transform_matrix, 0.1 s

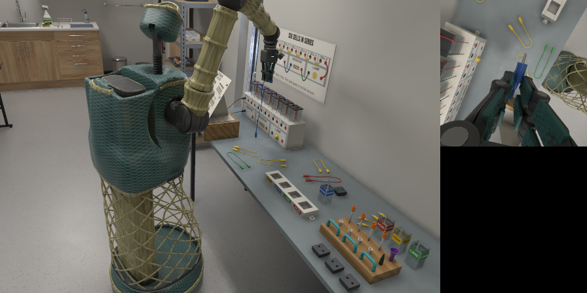R 626 -178 458, -1 -4 -100, -98 19 0, 12. Base. Camera -785 -1295 957, 62 63 -46, 73 -68 5
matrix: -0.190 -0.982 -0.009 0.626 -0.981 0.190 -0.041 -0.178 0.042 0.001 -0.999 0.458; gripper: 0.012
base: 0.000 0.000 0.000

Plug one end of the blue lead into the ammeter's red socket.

gripper: 0.000
